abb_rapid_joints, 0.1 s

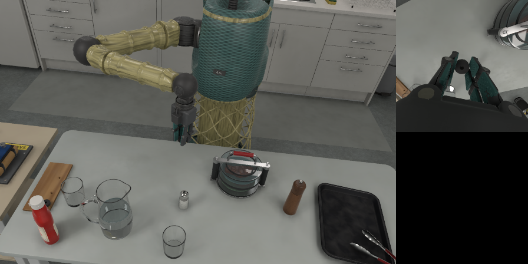R joints 96 36 92 111 96 94 -80, 670 -43 241, 1 -1 -100, 42 91 0, 27. Torso joints 565. Base. Camera 1578 203 1071, -75 -15 -65, -26 96 7
MoveAbsJ [95.6,35.7,92.4,110.8,95.7,93.8,-79.5], vmax, fine, tool0;
g_MoveTo 26.8;
Set_torso [565.1];
Set_base [0.0,0.0,0.0];

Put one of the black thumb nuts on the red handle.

MoveAbsJ [96.1,29.9,92.5,110.3,96.3,93.6,-71.2], vmax, fine, tool0;
g_MoveTo 0.0;
Set_torso [564.2];
